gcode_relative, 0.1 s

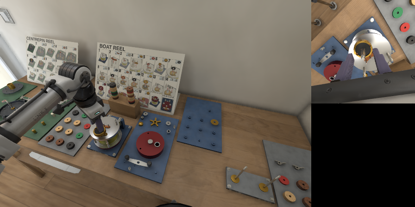R 526 354 151, 0 0 -100, 42 91 0, 43. Base. Head 18 43. Camera 249 26 603, 70 23 -68, 31 -95 0

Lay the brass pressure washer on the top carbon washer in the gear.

G91 G1 X2.2 Y-3.3 Z6.6 A0.0 B0.0 C0.0 S49.1
